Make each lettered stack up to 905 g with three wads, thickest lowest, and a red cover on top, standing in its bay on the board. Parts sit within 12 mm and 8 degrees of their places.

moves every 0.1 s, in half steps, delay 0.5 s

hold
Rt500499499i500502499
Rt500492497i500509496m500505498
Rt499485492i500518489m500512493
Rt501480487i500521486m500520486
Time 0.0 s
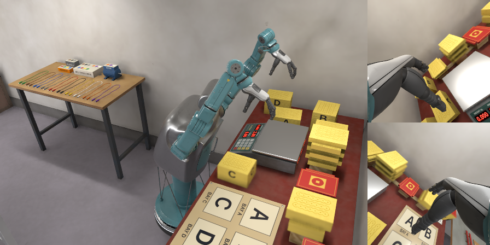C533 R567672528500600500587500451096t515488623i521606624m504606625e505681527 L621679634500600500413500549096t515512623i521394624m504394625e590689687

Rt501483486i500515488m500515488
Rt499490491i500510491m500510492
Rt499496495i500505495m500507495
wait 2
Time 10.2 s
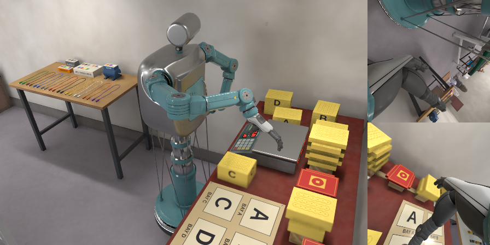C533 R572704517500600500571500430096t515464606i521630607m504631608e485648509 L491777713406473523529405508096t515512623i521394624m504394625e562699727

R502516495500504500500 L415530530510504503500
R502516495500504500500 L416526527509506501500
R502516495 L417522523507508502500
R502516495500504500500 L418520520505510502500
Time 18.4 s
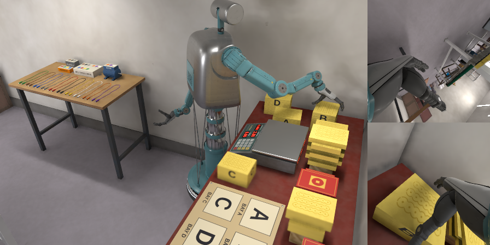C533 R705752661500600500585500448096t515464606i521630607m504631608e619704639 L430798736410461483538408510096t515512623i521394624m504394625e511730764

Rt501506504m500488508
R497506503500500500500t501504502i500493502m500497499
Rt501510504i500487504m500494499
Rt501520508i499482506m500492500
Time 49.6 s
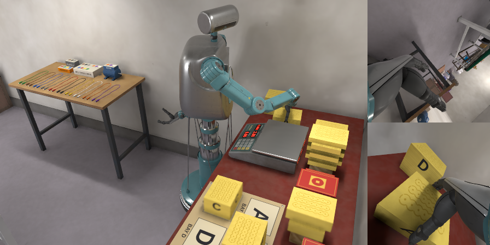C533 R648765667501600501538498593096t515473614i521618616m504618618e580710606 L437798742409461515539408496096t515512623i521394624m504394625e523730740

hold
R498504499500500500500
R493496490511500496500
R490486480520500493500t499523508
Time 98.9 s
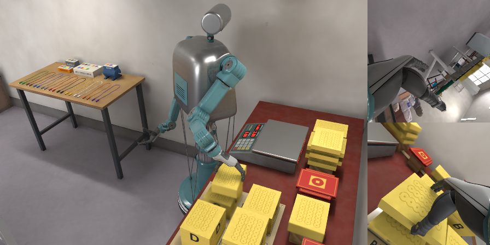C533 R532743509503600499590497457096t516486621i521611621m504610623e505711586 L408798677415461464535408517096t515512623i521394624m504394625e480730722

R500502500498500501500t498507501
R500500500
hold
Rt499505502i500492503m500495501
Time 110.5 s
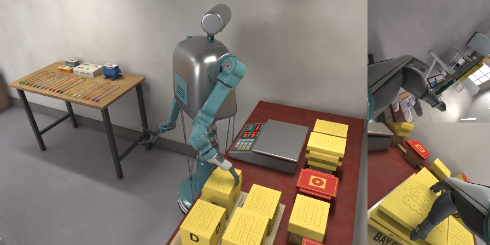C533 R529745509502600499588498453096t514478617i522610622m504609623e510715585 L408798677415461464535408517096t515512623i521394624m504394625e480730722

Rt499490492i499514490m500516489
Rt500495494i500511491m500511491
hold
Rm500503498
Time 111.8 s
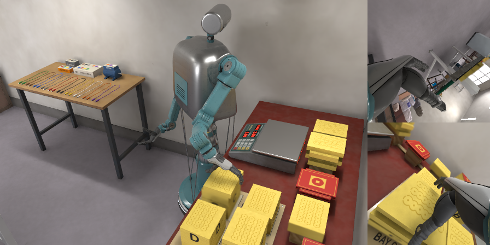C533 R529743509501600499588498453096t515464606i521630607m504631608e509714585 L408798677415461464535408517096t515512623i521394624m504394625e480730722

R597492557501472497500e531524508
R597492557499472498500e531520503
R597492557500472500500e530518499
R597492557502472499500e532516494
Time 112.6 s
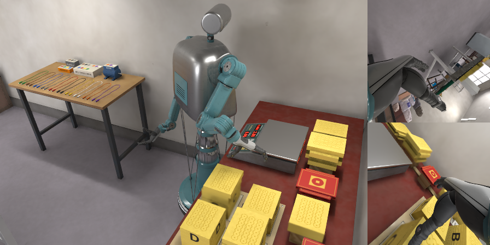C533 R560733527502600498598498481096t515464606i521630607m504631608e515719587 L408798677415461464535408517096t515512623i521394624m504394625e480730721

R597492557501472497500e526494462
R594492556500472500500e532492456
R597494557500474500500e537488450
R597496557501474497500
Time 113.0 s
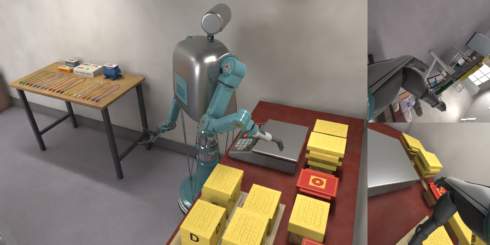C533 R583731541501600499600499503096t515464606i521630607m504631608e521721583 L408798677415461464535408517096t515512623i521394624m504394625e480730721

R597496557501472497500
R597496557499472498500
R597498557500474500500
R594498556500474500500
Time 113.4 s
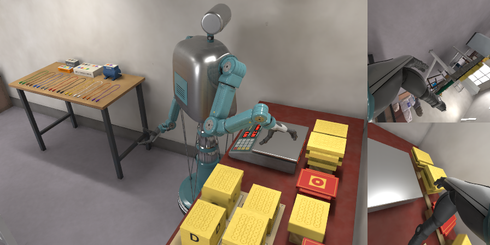C533 R603730553501600499597499524096t515464606i521630607m504631608e527718574 L408798677415461464535408517096t515512623i521394624m504394625e480730721

R594498556501472497500
R597498557501472497500
R597498557499474498500
R597498557499474498500e600478498
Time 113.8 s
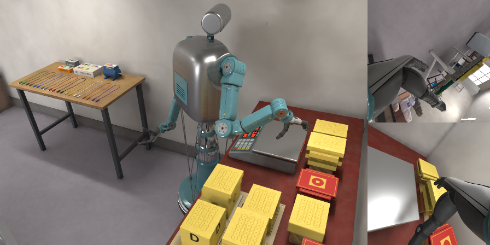C533 R624729566501600499590499543096t515464606i521630607m504631608e544717565 L408798677415461464535408517096t515512623i521394624m504394625e480730721

R597498557502472499500
R597500559502472499500
R597502557501474497500
R594512556501474497500
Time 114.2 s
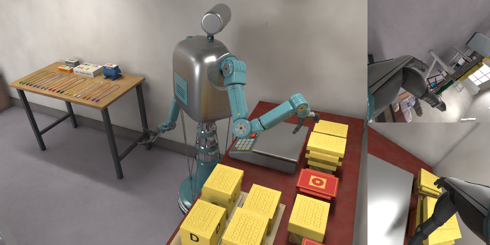C533 R642729577501600499581499558096t515464606i521630607m504631608e558715562 L408798677415461464535408517096t515512623i521394624m504394625e480730721

R591528555501474497500
R586544551501476497500
R573556545501480497500
R554560535501484497500
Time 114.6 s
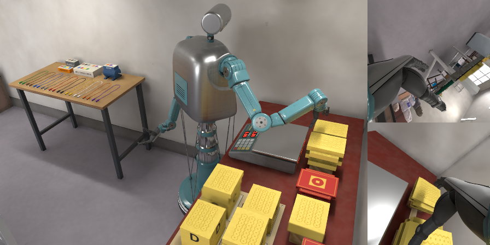C533 R665729590501600499566500575096t515464606i521630607m504631608e585706563 L408798677415461464535408517096t515512623i521394624m504394625e480730721

R538560526501490497500
R523554517499494498500
R512542510499496498500
R506528504
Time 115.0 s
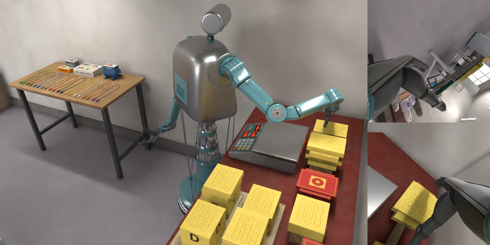C533 R681736600501600500554500584096t515464606i521630607m504631608e599702571 L408798677415461464535408517096t515512623i521394624m504394625e480730721

hold
hold
hold
R501508502t500502502i500498502m500497502
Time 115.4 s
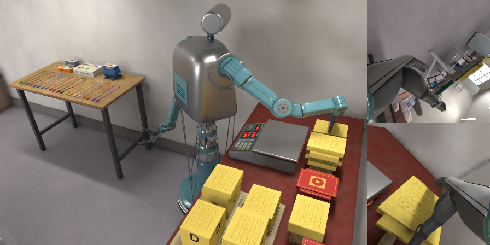C533 R688747604502600500548499588096t515464606i521630607m504631608e608701581 L408798677415461464535408517096t515512623i521394624m504394625e480730721

R499516503t500507507i500492507m500492507
R499514503t500512510i500488510m500488510
R500510500i500487509m500488509
Rt500508506i500487509m500487509
Rt500500501i500493505m500493504
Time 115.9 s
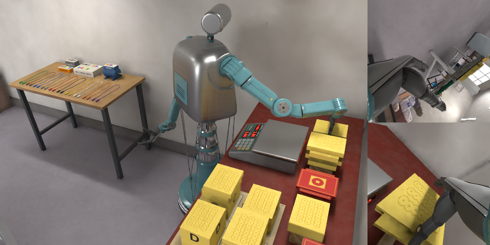C533 R689750605502600500547499588096t515464606i521630607m504631608e609701583 L408798677415461464535408517096t515512623i521394624m504394625e480730721

Rt500497497i500499500m500501498
Rt500500498i500499499m500502497
hold
Rt500506503i500494503m500496502
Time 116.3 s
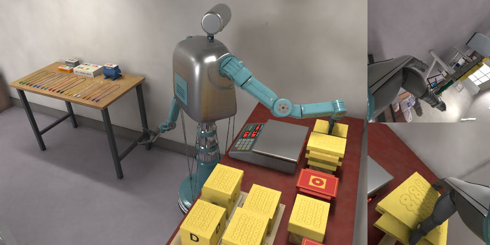C533 R689753605502600500547499588096t515473614i521619616m504620618e609701584 L408798677415461464535408517096t515512623i521394624m504394625e480730721

Rt500505503
hold
Rt500502501
hold
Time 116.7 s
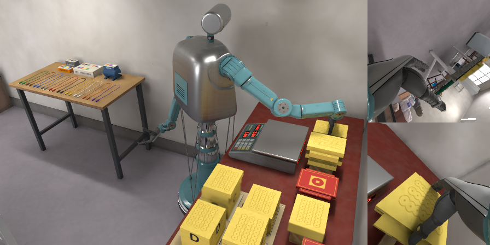C533 R689753605502600500547499588096t515471613i521616618m504617619e609701584 L408798677415461464535408517096t515512623i521394624m504394625e480730721

Rt499500500
hold
Rt499503501i500493503m500496502
hold
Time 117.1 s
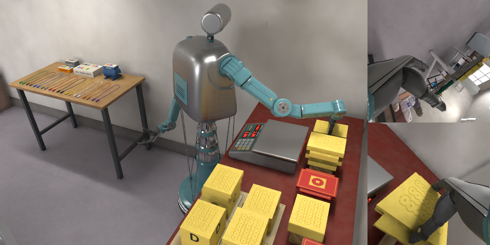C533 R689753605503600500547498588096t516475615i521615619m504615620e609701584 L408798677415461464535408517096t515512623i521394624m504394625e480730721

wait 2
R498484501
R495462498499502503500
R488436490501506502500
R477420479500508500500
R459416464500512500500
R444420453500518500500e447506439
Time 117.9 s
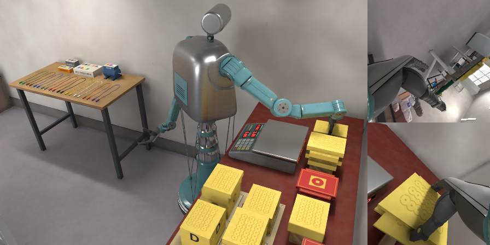C533 R688752605503600500547499588096t515477616i522613620m504613621e608701583 L408798677415461464535408517096t515512623i521394624m504394625e480730721

R430438441502522499500
R421458434503526501500
R415480429501528502500t501500500i499495502
R415494428501528502500e407528465
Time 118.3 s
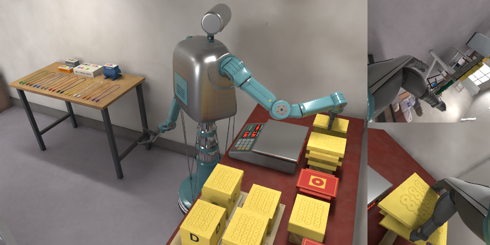C533 R685738602502600500551499586096t515477616i522612620m504613622e605701578 L408798677415461464535408517096t515512623i521394624m504394625e480730721

R412500426501528502500e407532482
R411502424501528502500e408532490
R411502424498528501500
R411504424499528503500
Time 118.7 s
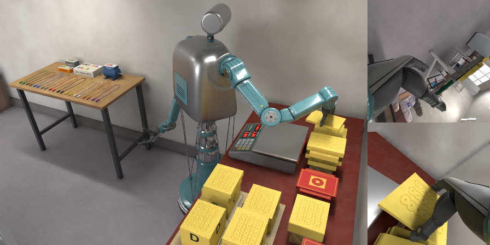C533 R667726587503600500567498574096t515477616i521612621m504612622e586704561 L408798677415461464535408517096t515512623i521394624m504394625e480730721

R413504424501528502500
R411504424501528502500
R411504424500528500500t499501500
R412506426500528500500
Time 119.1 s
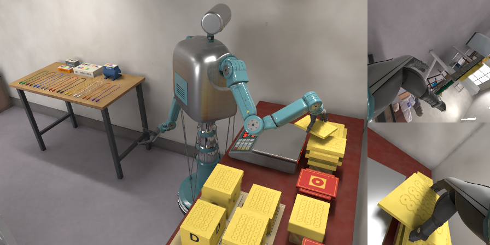C533 R649726572503600499581498559096t516476616i521612621m504612622e566711559 L408798677415461464535408517096t515512623i521394624m504394625e480730722

R418510431501528502500
R427516438501524502500
R440524450501520502500
R455526461498514501500
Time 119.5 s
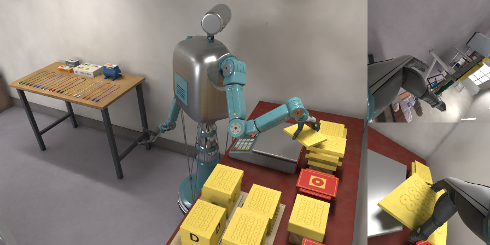C533 R630726556503600499591498541096t516476616i521612621m504612622e549714561 L408798677415461464535408517096t515512623i521394624m504394625e480730722

R474518478498508501500
hold
hold
hold
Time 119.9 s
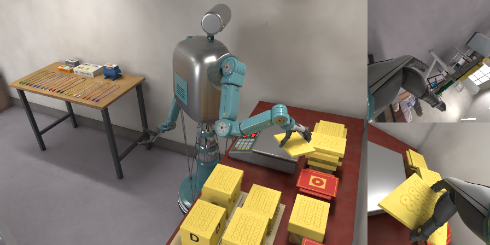C533 R616729544503600499597498525096t516476616i521612621m504612622e539715564 L408798677415461464535408517096t515512623i521394624m504394625e480730722

B497498502
B488492507
Rt498501501i501496502 B476484515
B465476521
B457471526
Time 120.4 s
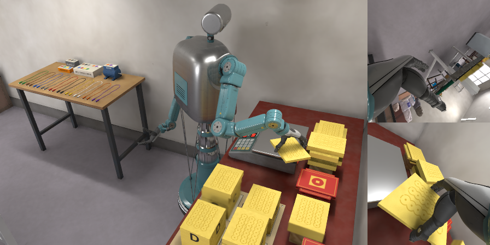C533 R611732540502600499598498520096t516476616i521612621m504612622e534716567 L408798677415461464535408517096t515512623i521394624m504394625e480730722

B453468529
Rt501501500i499495501 B453468529
B456470527
B463475523
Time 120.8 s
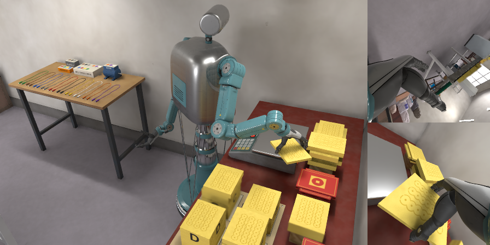C533 R611732536502600498597498523096t515477616i522612621m504612622e533716562 L403798667416461461535408519096t515512623i521394624m504394625e476730716

B473482517
B485490509
hold
hold
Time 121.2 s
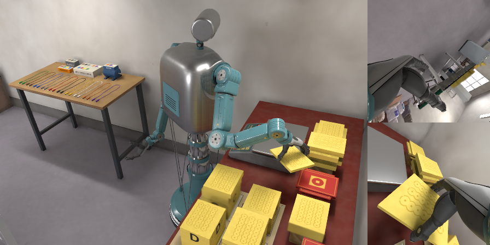C533 R608732521502600499594498533096t515477616i521611621m504612622e528716538 L389798631420461454533408522096t515512623i521394624m504394625e456730685

hold
hold
hold
hold
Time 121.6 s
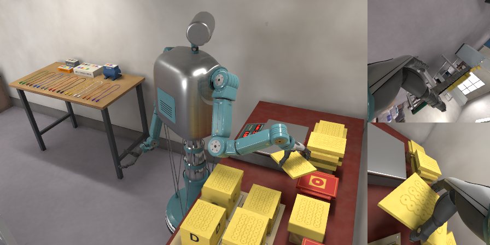C533 R608732516502600499593498536096t515477616i521611621m504612622e528716530 L385798619422461451532408523096t515512623i521394624m504394625e450730675

hold
R481500477
R459500451
R441500432
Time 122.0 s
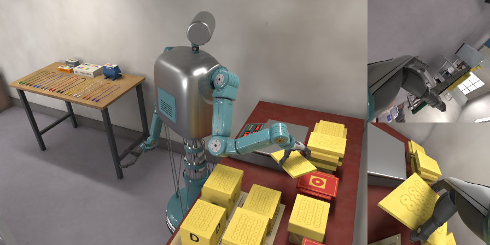C533 R608732516502600499593498536096t515477616i521611621m504612622e528716530 L385798620422461451532408523096t515512623i521394624m504394625e450730675

R431500422
R427500415500502500500
R427500411500504500500
R425500413498514500500
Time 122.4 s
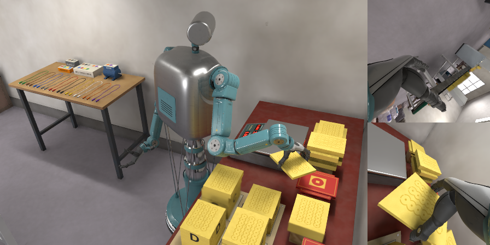C533 R605732513502600499593498536096t515477616i521611621m504612622e527716530 L385798620422461451532408523096t515512623i521394624m504394625e450730675

R427502415498524500500
R430500418500532500500e479488498
R433500422500536502500
R436502425498538502500
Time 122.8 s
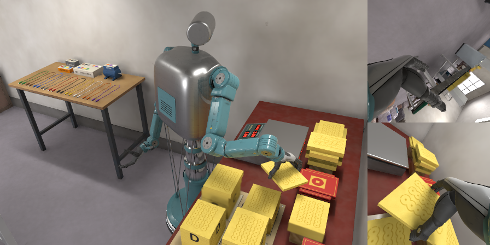C533 R589732494503600500594497535096t515477616i521611621m504612622e518710527 L385798620422461451532408523096t515512623i521394624m504394625e450730675

R436500425498538500500
R436500425500538500500
R436500425498538500500
R438500425498538500500
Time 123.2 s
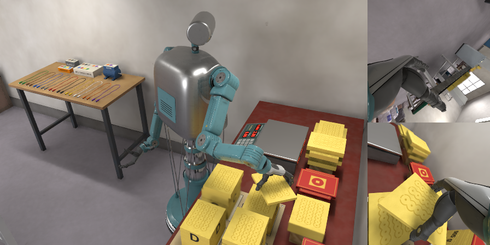C533 R575732478503600499598497517096t515477616i521611621m504612622e514707526 L385798619422461451532408523096t515512623i521394624m504394625e450730675

R438500425498538500500
R438504427498538500500
R441510432500536500500
R457524450500526500500
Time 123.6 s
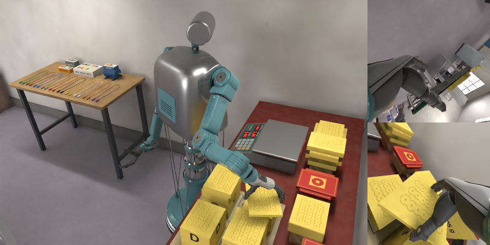C533 R560732460502600498599497486096t515477616i521611621m504612622e509703524 L385798620422461451532408523096t515512623i521394624m504394625e450730675

R475538466498516500500
R487542484498508502500
R495534495
R500518498
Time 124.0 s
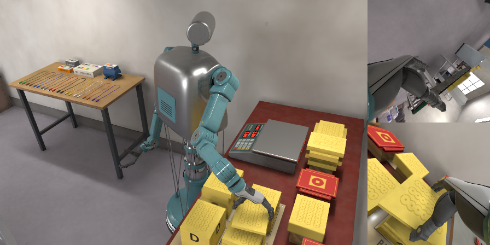C533 R546733445502600498591497459096t515477616i521611621m504612622e509698521 L385798620422461451532408523096t515512623i521394624m504394625e450730675

hold
hold
R500500500
Rt499500500i500496501
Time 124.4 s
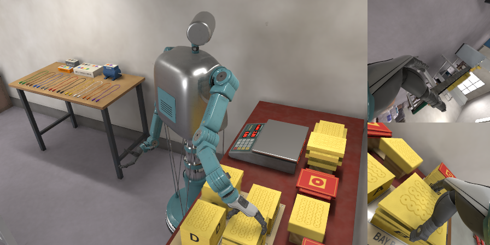C533 R542741440501600498588498452096t515477616i521611621m504612622e511698520 L385798620422461451532408523096t515512623i521394624m504394625e450730675

Rt500500501i500499500
Rt500499500i500501500m500501500
Rt499499499i500502499m500502499
Rt502498498i500502499m500503498
Rt500497498i500502498m500503498
Rt500494496i500507495m500507495
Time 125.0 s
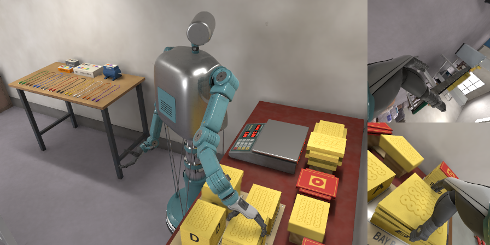C533 R543742440501600497588498452096t515477616i521611621m504612622e511698520 L385798620422461451532408523096t515512623i521394624m504394625e450730675

Rt499490492i500513490m500513490
Ri500514490
Ri500510492m500510492
Rt500498498
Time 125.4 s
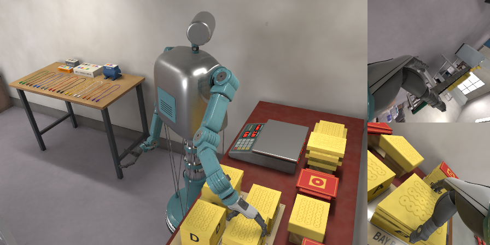C533 R543742440501600497588498452096t516475615i521614619m504614621e511698520 L385798620422461451532408523096t515512623i521394624m504394625e450730675

hold
hold
hold
R500496500
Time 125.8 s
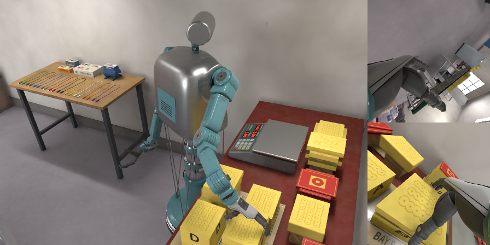C533 R543742440501600497588498452096t515465607i522627609m504626611e511698520 L385798620422461451532408523096t515512623i521394624m504394625e450730675

R502484502
R507468503
R524454507e500500500
R543448512
R569456518
